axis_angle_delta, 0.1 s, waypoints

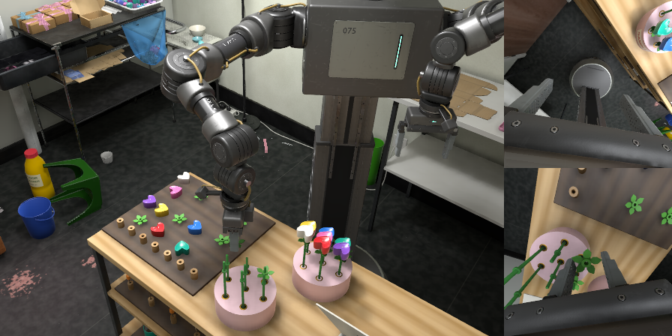R 557 -336 158, -1 0 -100, -100 1 1, 42. L 365 131 320, 0 0 -100, 0 -100 0, 110. Camera 1430 -232 1043, -80 -6 -60, -7 100 0

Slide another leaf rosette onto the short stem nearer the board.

right position: 2.1 2.8 -0.6; rotation: 0.00 0.00 -1.00 10.0; gripper: 3.9
left position: 0.0 0.0 0.1; rotation: -0.86 -0.51 -0.08 0.1
